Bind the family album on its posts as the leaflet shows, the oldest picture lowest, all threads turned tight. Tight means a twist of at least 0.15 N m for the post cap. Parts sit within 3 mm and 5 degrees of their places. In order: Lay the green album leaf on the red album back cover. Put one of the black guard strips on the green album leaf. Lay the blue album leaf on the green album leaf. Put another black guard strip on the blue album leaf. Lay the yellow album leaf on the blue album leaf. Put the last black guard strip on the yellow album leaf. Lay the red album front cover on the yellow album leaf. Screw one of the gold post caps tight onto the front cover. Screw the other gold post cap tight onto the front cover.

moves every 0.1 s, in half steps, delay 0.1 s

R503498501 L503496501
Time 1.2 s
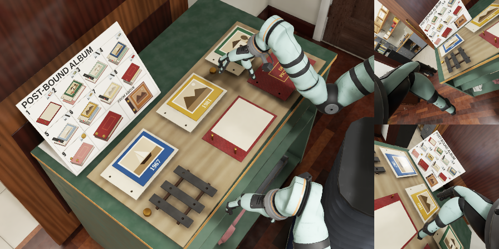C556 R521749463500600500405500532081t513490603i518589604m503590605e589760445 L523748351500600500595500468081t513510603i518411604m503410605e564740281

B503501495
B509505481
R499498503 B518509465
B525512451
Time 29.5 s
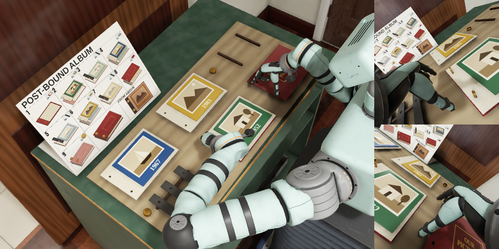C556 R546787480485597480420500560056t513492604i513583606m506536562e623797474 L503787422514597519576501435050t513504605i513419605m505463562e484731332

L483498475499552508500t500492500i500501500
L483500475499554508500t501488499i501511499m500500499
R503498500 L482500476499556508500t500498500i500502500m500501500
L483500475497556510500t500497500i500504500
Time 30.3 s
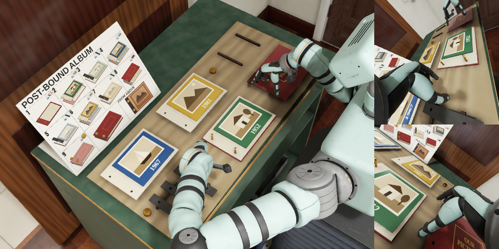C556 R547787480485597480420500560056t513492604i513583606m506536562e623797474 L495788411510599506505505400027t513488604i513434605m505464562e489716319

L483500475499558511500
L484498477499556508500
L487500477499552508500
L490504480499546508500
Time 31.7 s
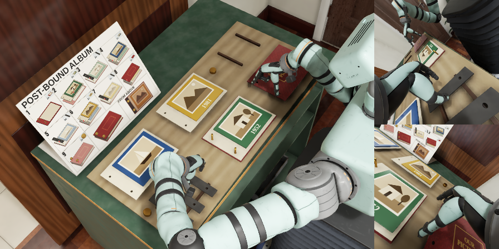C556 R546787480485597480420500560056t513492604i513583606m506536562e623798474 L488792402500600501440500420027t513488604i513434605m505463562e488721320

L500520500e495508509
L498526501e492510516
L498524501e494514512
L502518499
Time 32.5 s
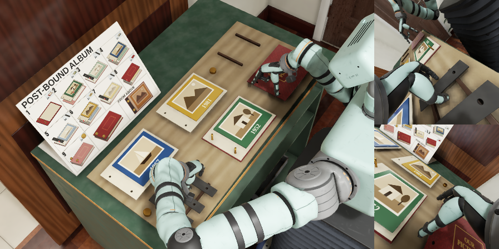C556 R546787479485597480420500560056t513492604i513583606m506536562e623798474 L487800402500600501440500420027t513488604i513434605m505463562e487724322

hold
Lt500497500i500503500
Lt500495500i500505500
Li500505500
Lt500496500i500506500
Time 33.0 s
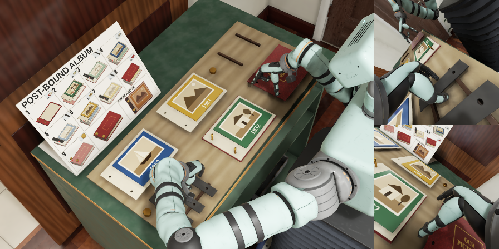C556 R546787480485597480420500560056t513492604i513583606m506536562e623798474 L487800402500600501440500420024t513486604i513436606m505463562e487724322

Lt500496500i500505500
Lt500496500i500506500
Lt500496500i500506500
Lt500501500i500502500
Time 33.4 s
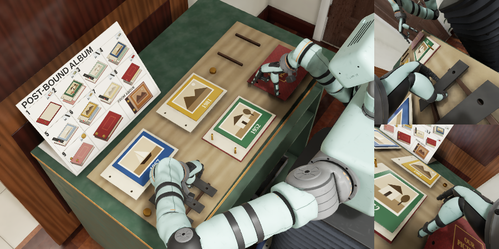C556 R546787480485597480420500560056t513492604i513583606m506536562e623798474 L487800402500600500440500420016t513481604i513442606m505463562e487724322

Lt500496499i501505498m500500499
Lt500492498i501508497m500500497
Lt500488497i501510497
L503492500t501489498m500500497
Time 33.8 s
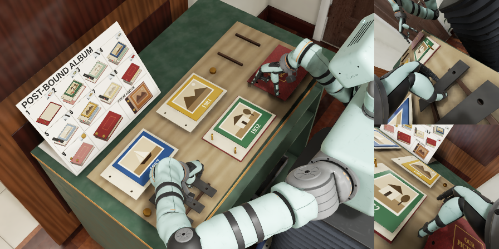C556 R546787480485597480420500560056t513492604i513583606m506536562e623798474 L487800402500600500440500420014t513480604i513445605m506463561e487724322

L504484502i501507499m500500497
L508472507t500496499
L514460515t500497499i500504499m500500497
L526456530t499502502i499497502m500500505
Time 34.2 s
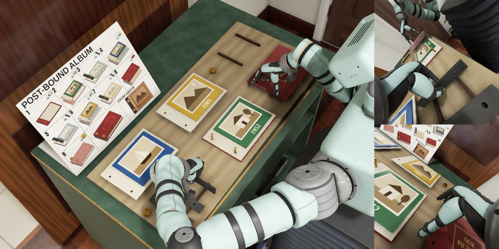C556 R546787479485597480420500560056t513492604i513583606m506536562e623798474 L488796403500600501440500420000t514470602i514454603m506463557e487723322

L540460548t499506502i499494502
L552474564t500500501i500499501m500500504
L562488576t501493498i501507498m500500498
L564494579t500499501i500500501m500500501e478506576
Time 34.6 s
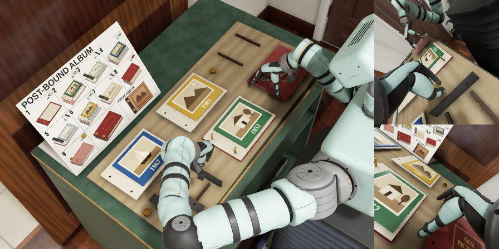C556 R547787480485597480420500560056t513492604i513583606m506536562e623798474 L497790415500600500440500420002t513472604i514452605m506463562e485721328

L551496562t500498501i500501501
L528498529500500500500i500500502
Lt499497500i500504500
Lt500496500i501505499
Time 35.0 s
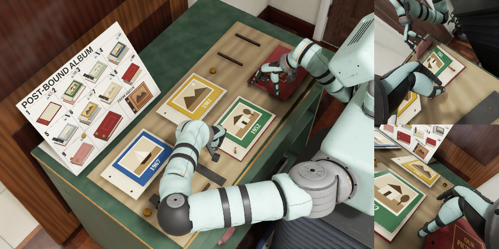C556 R547787480485597480420500560056t513492604i513583606m506536562e623798474 L505790425500600500440499420000t513469604i514454606m506463563e481722340

Lt500496500
Lt500496500i500502500
Li500502500
Lt500504501i499492502
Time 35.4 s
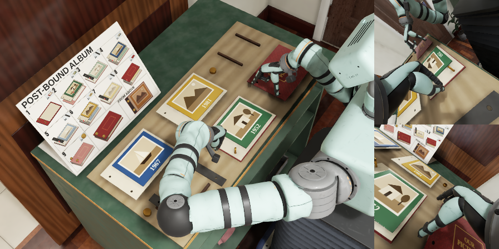C556 R547787480485597480420500560056t513492604i513583606m506536562e623798474 L505790425500600500440500420000t513466605i514456606m506463563e481722340

Lt500520503i499481503
Lt500532501i498465500
Lt500537498i499465498
Lt500527496i500475497
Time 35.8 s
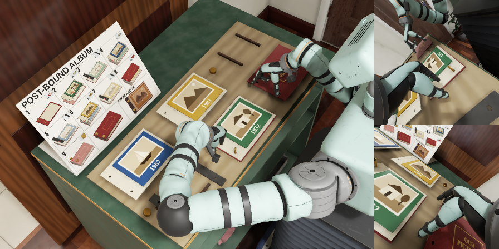C556 R547787480485597480420500560056t513492604i513583606m506536562e623798474 L505790425500600500440500420027t513488607i512433608m506463563e481722340

Lt500517496i501483496
hold
hold
hold
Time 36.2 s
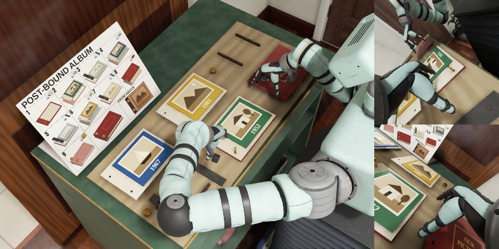C556 R547787480485597480420500560056t513492604i513583606m506536562e623798474 L505790425500600500440500420060t513510603i513412604m506463563e481722340

L498498494t500493501i499508501
L493500488t500489498i499511497
L486502478t500485492i500514492
L479504470t500486487i500512487
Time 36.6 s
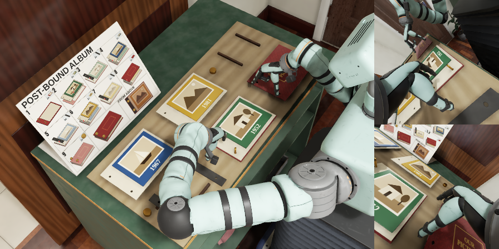C556 R547787480485597480420500560056t513492604i513583606m506536562e623798474 L504790423500600500440500420047t513502603i512421603m506463563e482722339

L476506466500498500500t501490489i501510490
L475506464t500498498i500499500
L475506464t500497499i500502499m500500498
L477504467t500497498i500502498m499500500
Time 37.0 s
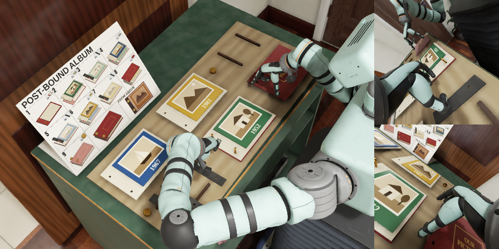C556 R547787480485597480420500560056t513492604i513583606m506536562e623798474 L498792416500600500440500420032t513491593i513430595m506463563e484722331

L482502476t500498497i500503496
L489502486500498500500t500498498i500502498m500500501
L497500492
Li500501500
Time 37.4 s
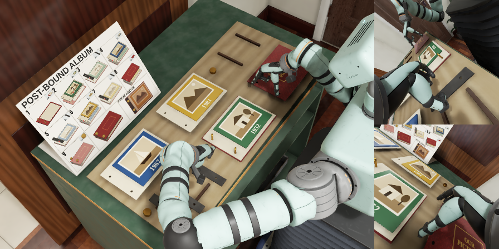C556 R546787480485597480420500560056t513492604i513583606m506536562e623798474 L494793411500600500441500419027t513488591i513433591m505463563e485722327

hold
L503496500
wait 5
L503506500
L503516500
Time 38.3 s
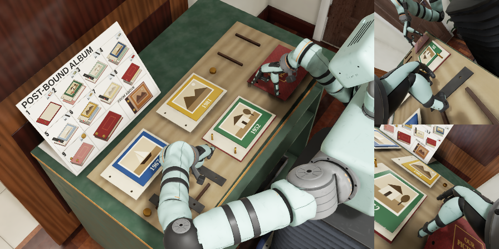C556 R546787480485597480420500560056t513492604i513583606m506536562e623798474 L494793411500600500441500419026t513487591i513434591m505463563e485722326

L502524499
L503528500
L503528500
L502526499
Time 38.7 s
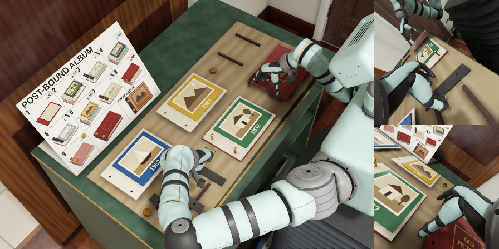C556 R546787480485597480420500560056t513492604i513583606m506536562e623798474 L494799411500600500441500419026t513487591i513434591m505463563e485726328

L503520500
L503514500
L502508499e498500507
L503504500
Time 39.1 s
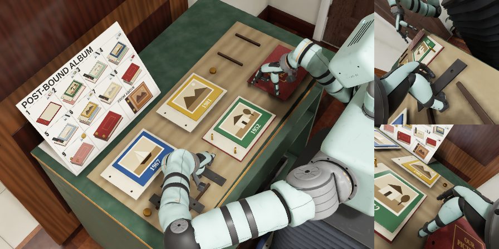C556 R546787480485597480420500560056t513492604i513583606m506536562e623798474 L494804411500600500441500419026t513487591i513434591m505463563e485729329

hold
hold
Lt500497500i500502501
Lt501495500i501505501
hold
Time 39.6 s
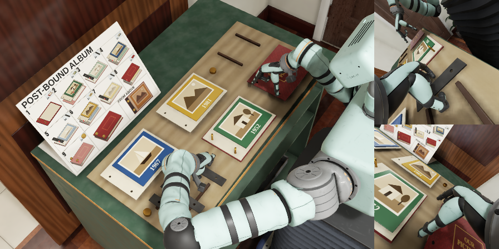C556 R547787480485597480420500560056t513492604i513583606m506536562e623798474 L494805411500600500441500419026t513487590i513435591m505463563e484728329

Li501505500
Li500505500
Lt500499500
Lt500498500i500504501
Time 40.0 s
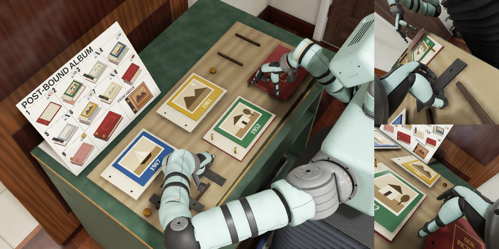C556 R547787480485597480420500560056t513492604i513583606m506536562e623798474 L494805411500600500441500419019t514483590i514440591m505463563e484728329

Lt500497500i500504501
Lt500496500i500504501
Lt500500501i500502500
Lt500499500m500500499
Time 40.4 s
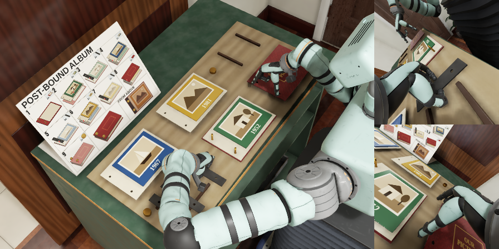C556 R547787480485597480420500560056t513492604i513583606m506536562e623798474 L494805411500600500441500419014t514480591i514444591m505463563e484728329

Lt500497499i500503499m500500497
hold
Lt501496499i501504499m500500497
Lm500500497
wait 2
Lt500497499m500500497
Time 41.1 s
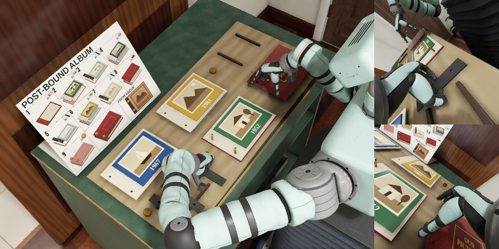C556 R547787480485597480420500560056t513492604i513583606m506536562e623798474 L494805411500600500441500419014t514479591i515443591m505463557e484728329

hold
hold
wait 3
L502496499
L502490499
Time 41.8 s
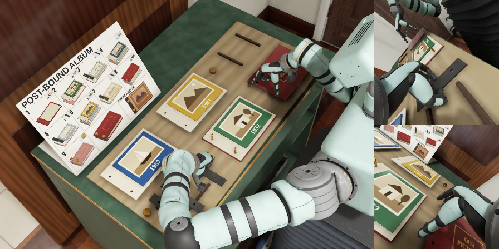C556 R547787480485597480420500560056t513492604i513583606m506536562e623798474 L494805411500600500441500419014t514479591i515443591m505463555e484728329

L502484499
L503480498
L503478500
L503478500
